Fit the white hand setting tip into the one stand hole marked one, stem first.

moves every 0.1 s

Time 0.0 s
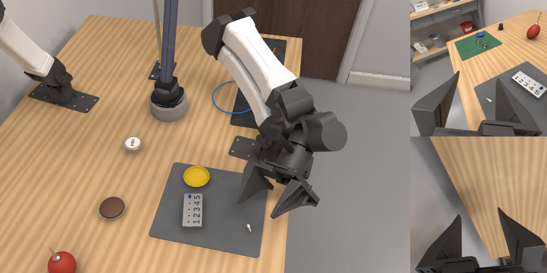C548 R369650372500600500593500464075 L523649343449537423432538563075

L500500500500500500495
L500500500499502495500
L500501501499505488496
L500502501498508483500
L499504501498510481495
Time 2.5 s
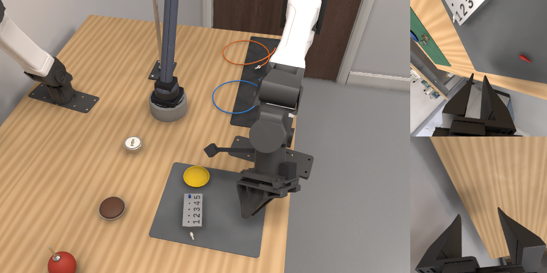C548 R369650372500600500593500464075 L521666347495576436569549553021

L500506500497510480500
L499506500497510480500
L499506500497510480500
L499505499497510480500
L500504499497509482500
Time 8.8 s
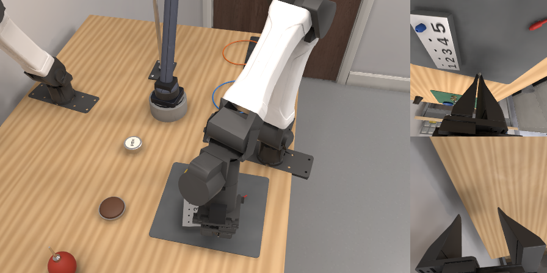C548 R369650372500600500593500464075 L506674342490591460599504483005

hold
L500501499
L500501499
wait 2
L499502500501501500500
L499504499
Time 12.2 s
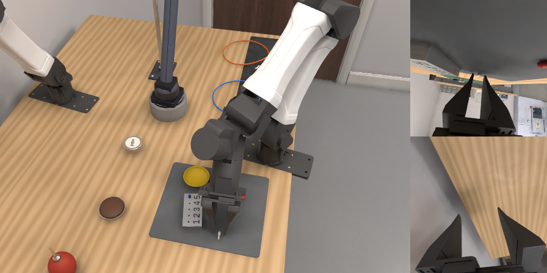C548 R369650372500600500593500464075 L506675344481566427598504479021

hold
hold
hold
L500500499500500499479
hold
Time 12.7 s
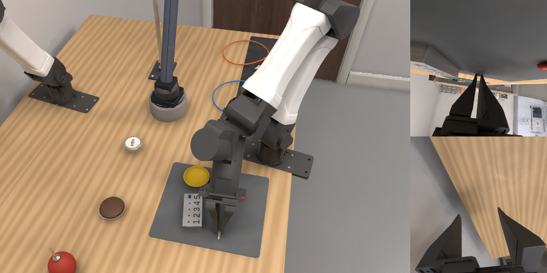C548 R369650372500600500593500464075 L506676343482566427598503479005

hold
hold
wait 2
L500498500499504493500
L500496500498507486500
L500495500498510481500
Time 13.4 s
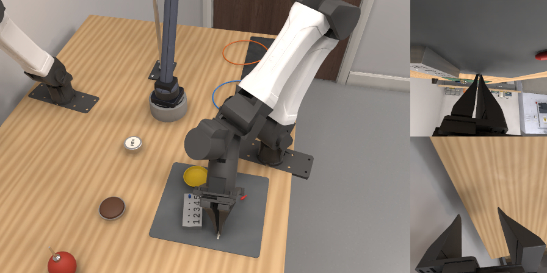C548 R369650372500600500593500464075 L505675343485567427596493473005

L500496501498510480500
L499496501499511479500
L499496501499511479500
L498496502500511479500
L498496502500511480500
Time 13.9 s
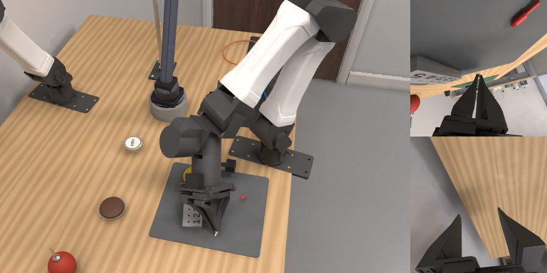C548 R369650372500600500593500464075 L504673344494569428583463458005

L497496502501511480500
L497496502501511480500
L496496503502511479500
L496496503502512479500
L496496502502512480500
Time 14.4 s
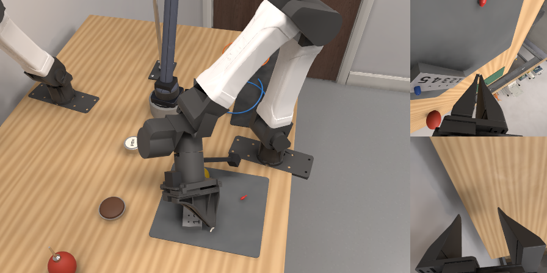C548 R369650372500600500593500464075 L502671345503571430558442443005

L495497502503512480500
L495497502504512480500
L495497503504512481500
L495496503504512481500
L494496503504512481500
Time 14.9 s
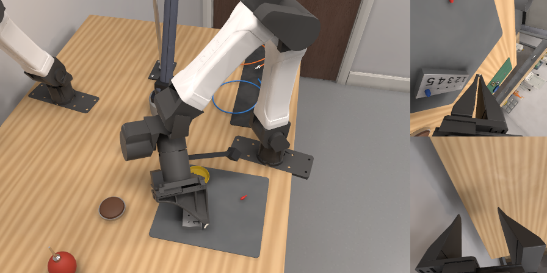C548 R369650372500600500593500464075 L499670347512574433527433431005

L493497503505512481500
L494498503506513481500
L494498502506513482500
L494498502506513482500
L493499503507513482500
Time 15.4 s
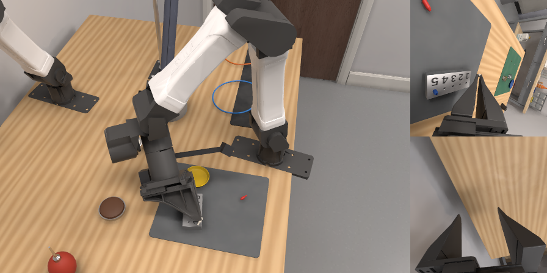C548 R369650372500600500593500464075 L496669348521575437492437423005

L494499504508513483500
L494500504509513483500
L494500503509513483500
L494500503509513484500
L495501503510513484500
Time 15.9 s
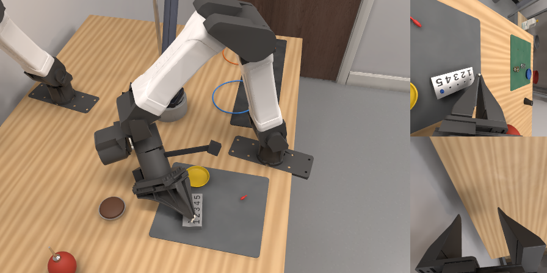C548 R369650372500600500593500464075 L493669349528576442461454421005

L495501503510513484500
L496501503510514485500
L496501503511514485500
L497502503511514485500
L498502502511513486500
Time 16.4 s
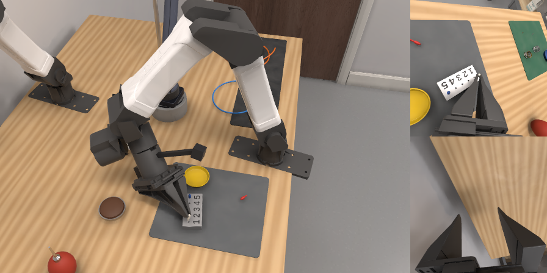C548 R369650372500600500593500464075 L491670351535578447435479427005

L499502502510511488500
L499503502509510490500
L499503501508509492500
L500502501506507493500
L500501501504505495500
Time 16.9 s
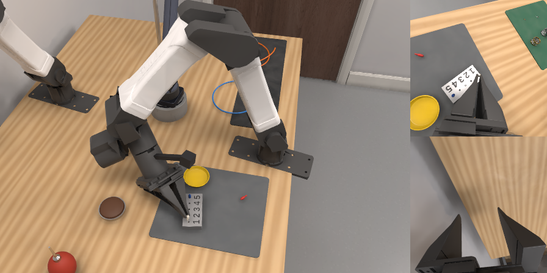C548 R369650372500600500593500464075 L491671351538578451424497435005

L500501501503503497500
hold
hold
hold
L501502501501500498500
L502504502501500497500
